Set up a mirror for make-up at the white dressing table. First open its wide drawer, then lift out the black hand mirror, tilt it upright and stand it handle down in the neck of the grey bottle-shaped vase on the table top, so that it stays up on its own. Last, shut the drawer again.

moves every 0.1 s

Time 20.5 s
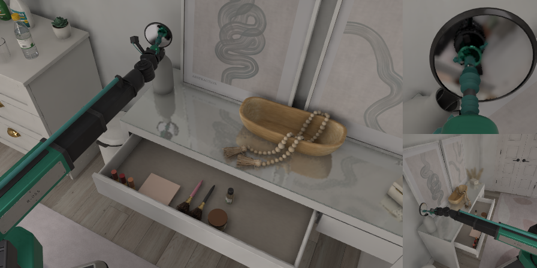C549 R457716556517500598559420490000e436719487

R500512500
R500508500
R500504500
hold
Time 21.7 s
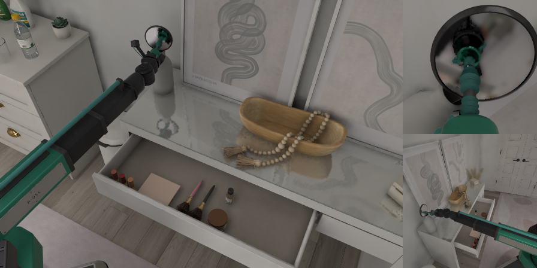C549 R457720556517500598559420490040e436722487

hold
R497501488
R495501474499500500500
R494503460497500499500
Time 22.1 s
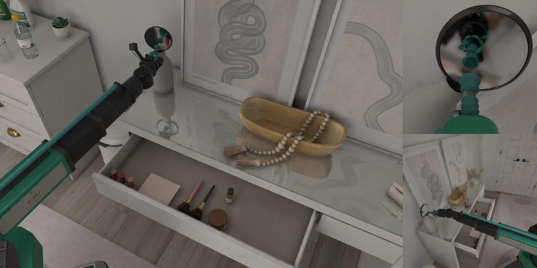C549 R456720549517501598559420490040e435721482

R496507453494499498500
R499511448492498497500
R501515446491498496500
R504518445491499496500
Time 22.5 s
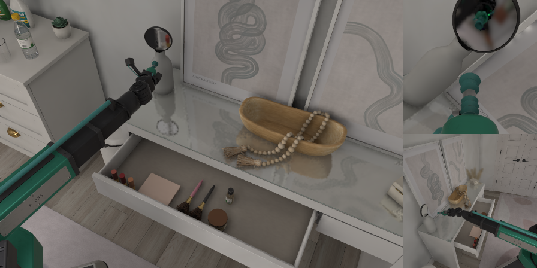C549 R456725527516511598554416501040e434721462

R505520447491499497500
R506521448492498497500
R508522448492498497500
R509522449492499497500
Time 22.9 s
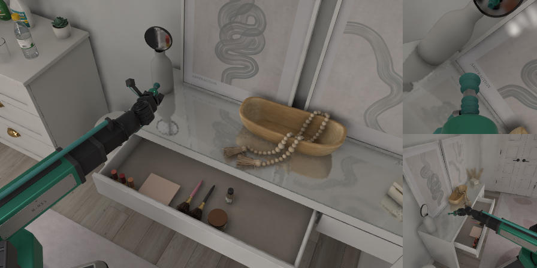C549 R459733505514522597550415512040e435723442

R509523448492499497500
R509523449492499497500
R509524449492499497500
R509524449492500497500
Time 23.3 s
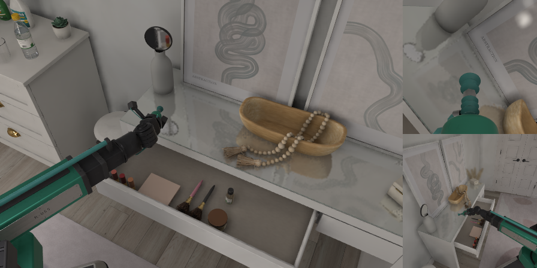C549 R463742483514532594546414522040e437727423

R510524450492500497500
R510525450492499496500
R510525450493499496500
R510525449493500497500
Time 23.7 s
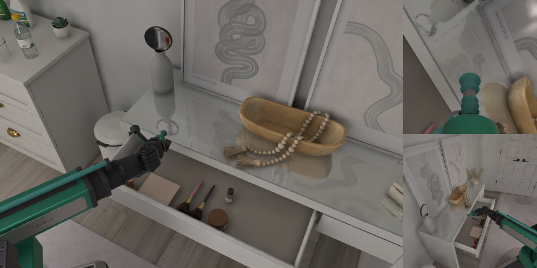C549 R467752462515540590541415531040e439732406

R510526450493500497500
R511526450493499497500
R511525450494499497500
R510525450494500497500
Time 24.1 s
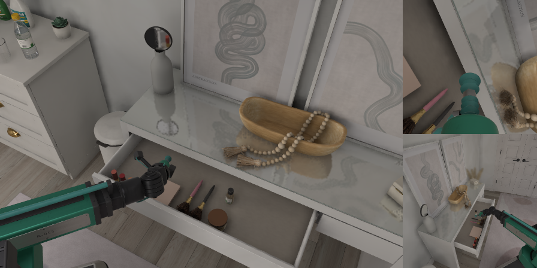C549 R472763440516547586537416539040e442737390

R510526451494500496500
R510527451493500496500
R510527451494500496500
R510528452494500496500
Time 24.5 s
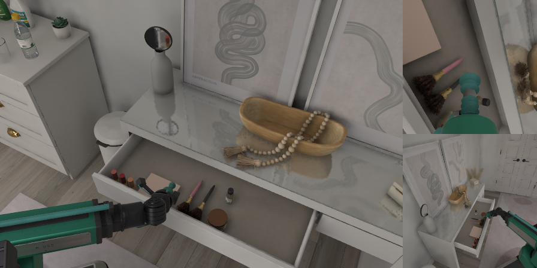C549 R477774419519553582532417546040e443743374

R510529453494500496500
R510530454494501496500
R510533454493501495500
R512536458493501494500
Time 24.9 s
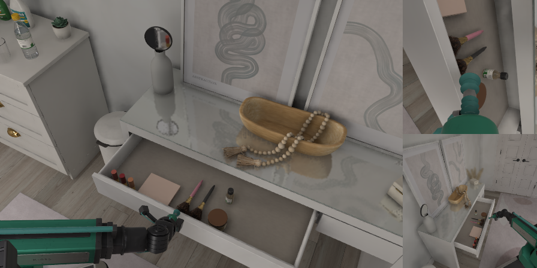C549 R481787400524559577527420553040e445751360

R515539463493501494500
R518543472493501493500
R520542482493501493500
R519534494493501493500
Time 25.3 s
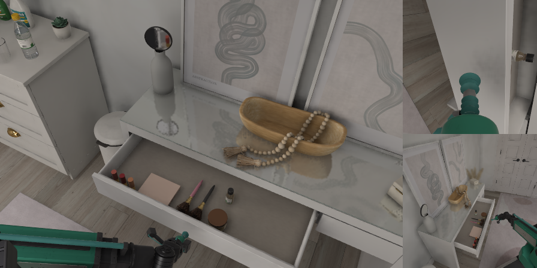C549 R489804389531563571519422560040e450764353

R515523503494501494500
R508512505497501496500
hold
hold
hold
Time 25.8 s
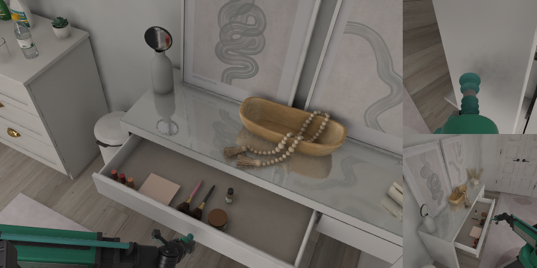C549 R492808391535564569516424563040e452768355

R503501506
R506501512
R509501517
R509501518
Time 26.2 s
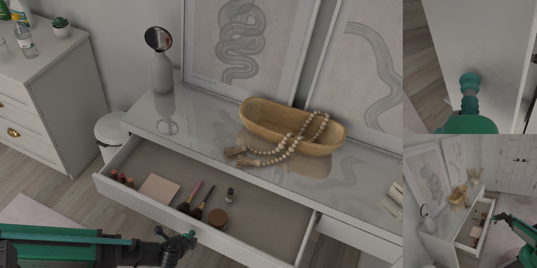C549 R494808395535564568516424563040e454769359

R512501522
R515501528
R518502534
R520502538
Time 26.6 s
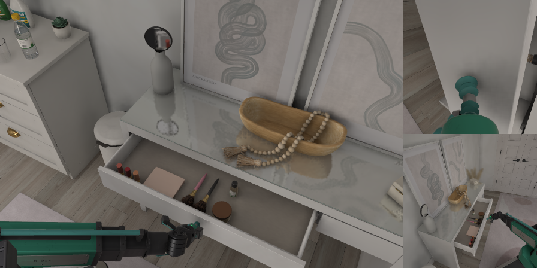C549 R499807405535564569516424563040e460769367

R523502543
R524501545
R525501547
R524502546
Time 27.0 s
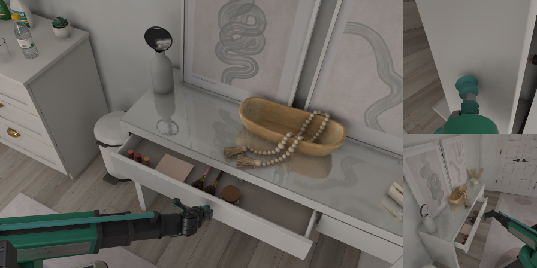C549 R509807424535564569516424563040e470769383

R523502544
R521501541
R519501536
R516501531
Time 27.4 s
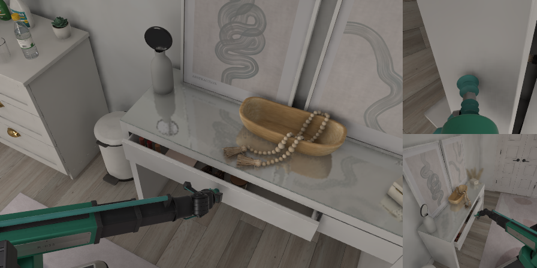C549 R517807441535564569516424563040e479770398

R513502524
R510501519
R507501513
R505501509
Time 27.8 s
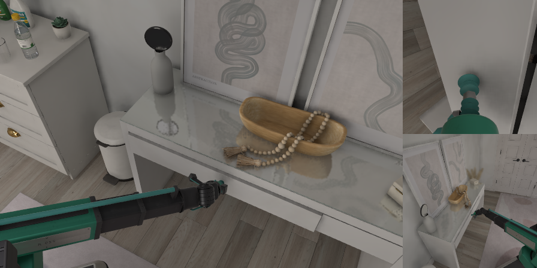C549 R522807449535564569516424563040e483771406

R503501506
hold
R501501502
hold
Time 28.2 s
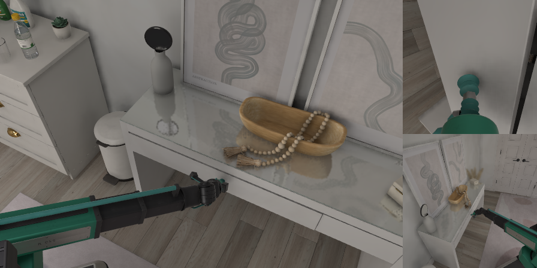C549 R522807450535564569516424563040e484771407

R501501502
hold
hold
R501502501
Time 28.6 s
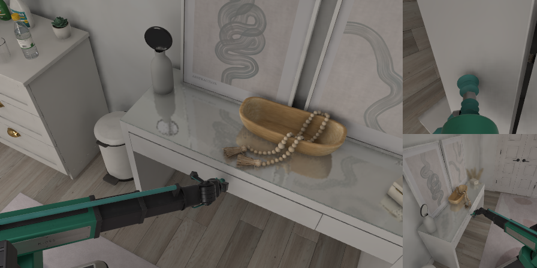C549 R523807451535564569516424563040e484771407

hold
R501501502
R501501502
hold
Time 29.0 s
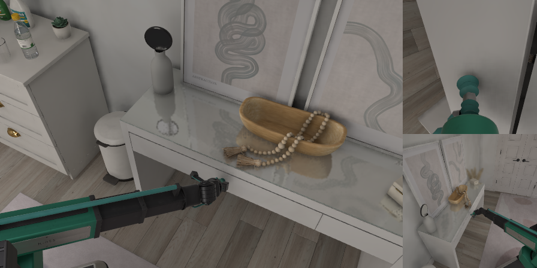C549 R523807451535564569516424563040e484771408

hold
R494497488
R488492475
R482488465
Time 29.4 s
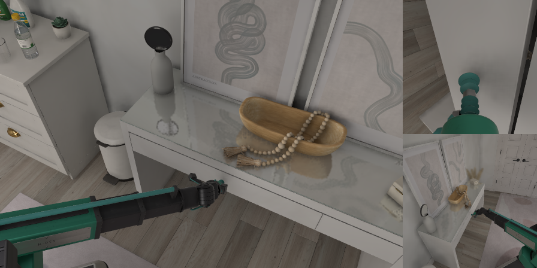C549 R520806446535564569516424563040e482769403

R480487463
R482488466
R486491474
R493497487
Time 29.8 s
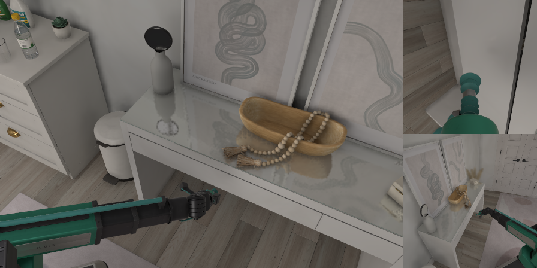C549 R513800433535564569516424563040e474764391

hold
R500501500
R500501500
hold
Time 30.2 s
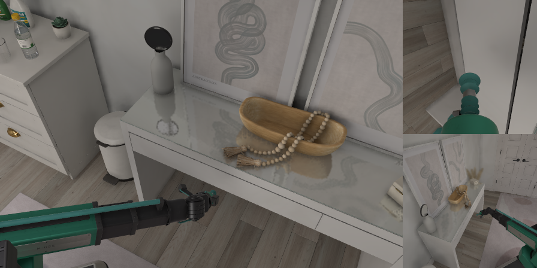C549 R513800431535564569516424563040e473763390

hold
hold
hold
hold
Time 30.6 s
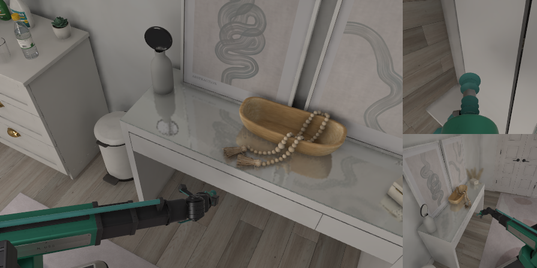C549 R513800431535564569516424563040e473764390

hold
hold
R500501500
done
